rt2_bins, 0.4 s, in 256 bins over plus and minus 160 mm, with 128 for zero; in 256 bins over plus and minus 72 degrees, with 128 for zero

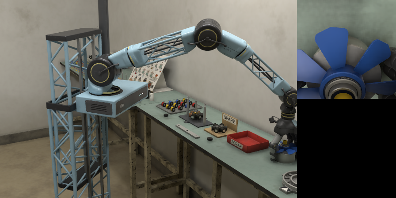R 867 240 26, 1 1 -100, 62 78 1, 112, tips 0 -66 175, 30 46 178, 0 70 177, -30 47 178. Base. Camera 969 -1486 793, -40 87 -30, 91 42 -1

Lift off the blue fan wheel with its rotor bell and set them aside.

0 128 128 128 128 128 128 53 128 122 128 128 136 128 128 134 128 128 136 128 128 128 128
